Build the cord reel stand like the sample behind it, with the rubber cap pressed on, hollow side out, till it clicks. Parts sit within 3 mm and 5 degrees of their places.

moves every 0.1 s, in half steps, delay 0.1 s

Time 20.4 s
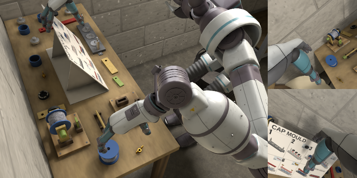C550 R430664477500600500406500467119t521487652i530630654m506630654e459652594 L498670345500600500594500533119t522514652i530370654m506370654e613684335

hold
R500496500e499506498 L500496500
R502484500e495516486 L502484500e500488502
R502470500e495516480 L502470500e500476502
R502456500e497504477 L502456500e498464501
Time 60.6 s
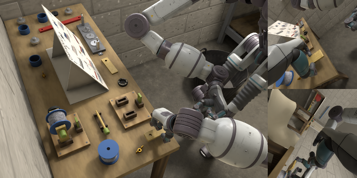C550 R576715394420496441559498420015t524533634i526583635m509554593e509681500 L531725380486599493546500411017t525467633i526416635m509444579e653693338

L500536500
L500518500
L500510502
hold
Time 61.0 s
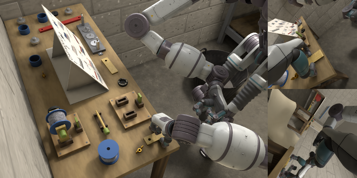C550 R576715394420496441559498420015t524533634i526583635m509554593e509681500 L531732380486599493546500411017t524467633i526416634m509444579e655696339

L500504500
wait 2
Lt500497499i500503499
Lt500500501i500501500
Lt500501500i500499500
hold
Lt500501499i500499500
Lt500502500i500498500
Lt500506500i499494501m500500501
Lt500507501i499493501m500501506
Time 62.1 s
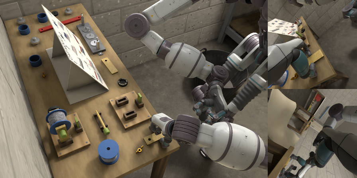C550 R576715394420496441559498420015t524533634i526583635m509554593e509681500 L531732380486599493546500411019t524469633i526415633m509444579e655696340

Lt500504500i499492502m500500507
Li499493502m500500507
R495494503502504499500 Lt500499500m500500507
R485484509505510495500 Li499495502m500501506
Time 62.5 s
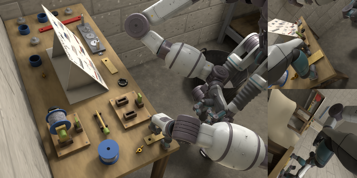C550 R576715394420496441559498420015t524533634i526583635m509554593e509681500 L531732380486599493546500411028t524475633i525410634m509444585e655696340

R467466519513520491500 Li499496503m500501505
R445448530520532484500e491488512
R433434537524542479500e490486508
R426430542526548478500e495490505
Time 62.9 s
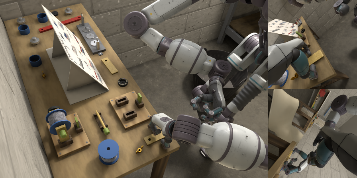C550 R569709398413506452548502412015t524533634i526583635m509554593e508680503 L531732380486599493546500411027t524474633i525408635m509445593e655696339

R422432543525550473500e497496503
R422434543524550471500e498498501
R420440542520550470500e500502502 L500502500i499497502
R418442542518550469500e499498504 L500496500
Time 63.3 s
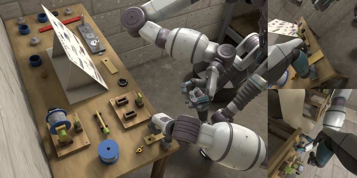C550 R553696408405529485519512403015t524533634i526583635m509554593e507678505 L531731380486599493546501411027t524474633i525408635m509445593e655696339

R435456531513540472500e483458496 L500490502t500501500i499497502
R463474516506524483500e460392478 L498488501
R480486507504514493500e450342469 L500488500i500501499
R483492510503512495500e461350476 L502488499i501503498
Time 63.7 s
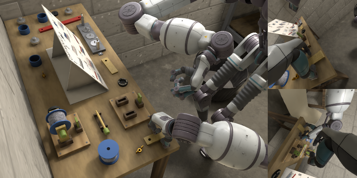C550 R541688416412545513496520402015t524533634i526583635m509554593e503669504 L531730381486599493546500411029t524475633i524405637m509445593e655696339

R483492512501512494500e479406493 L502488500
R485494511502510492500e491460504 L501490502
R485494509502508492500e494482509 L500490502
R486494507502508492500e496486509 L500490500
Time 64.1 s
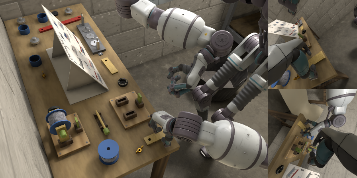C550 R538687418414547519490521403015t524533634i526583635m509554593e497647501 L531728381486599493546500411028t524475633i525408635m509445593e655695339

R486492507501508494500e496484509 L500490498
R486490505501508494500e496482507 L500488498
R486494507501508494500e496484507 L502490500
R486494507501508494500e496484509 L500490500
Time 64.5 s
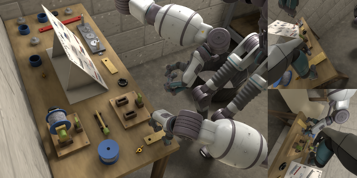C550 R535685420418551525485523404015t524533634i526583635m509554593e496644503 L531726381486599493546500411028t524475633i525408635m509445593e654694338

R484492508501510494500e493480511 L500488502
R460484521502522484500e488450532 L503470521500494498500
R432474535503538472500e482418557 L505452548500484498500
R411468544500548465500e480396582 L501448581500472498500
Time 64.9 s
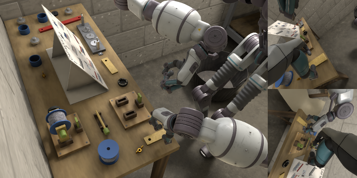C550 R531684422424556533478526406015t524533634i526583635m509554593e495639506 L532722382487599493547500412028t524475633i525408635m509445593e654694338

R410472550497550462500e488396590 L499462607503462497500
R410476550493548463500e494408599 L493470620503456497500
R410480550491548463500e500442601 L487472620502452499500
R410488550488548464500 L481478619504452499500
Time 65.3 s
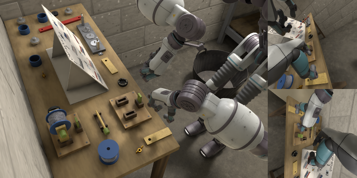C550 R514679433455572553455533417015t524533634i526583635m509554593e492618524 L531713401491599491567499426028t524475633i525408635m509445593e647697341

R409492552486548466500 L471478617504452499500
R411502554481548469500 L463486617505450497500
R408502556479548470500e511526599 L455486617504450499500
R410506558478548472500e515524598 L450490613504448499500
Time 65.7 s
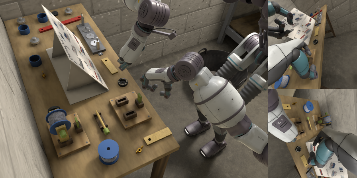C550 R498677443493584554438539432015t524533634i526583635m509554593e493620544 L526709425496600491588500453028t524475633i525408635m509445593e630707354

R412510559475548475500e519526591 L442494609504448499500
R414514555474548479500e522538588 L434498603502450499500
R421520555474544481500e523546582 L428506600502450499500e396508606
R438518543479534485500 L419510594504452501500e389466566
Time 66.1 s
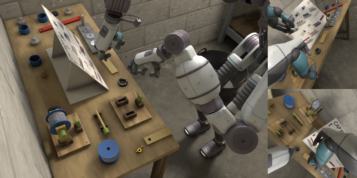C550 R481679454525590536425541449015t524533634i526583635m509554593e496625563 L515708448500600494599500488028t524475633i525408635m509445593e607715377

R460512529486522490500 L413512588503452503500e381428533
R483506512493512496500 L409516577503452503500e382414529
L404518571504454501500e402440565
L404522565504456501500e426472593
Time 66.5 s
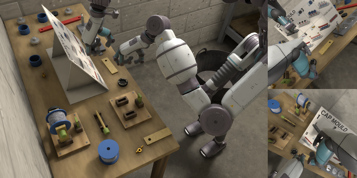C550 R472682460538590520420543459015t524533634i526583635m509554593e499630573 L498710466501600497597500523028t524475633i525408635m509445593e584704388

L409524562504460501500e438476594
L429522546501470502500e446466559
L450514529501480502500e456458526
L475508510501490502500e476472504
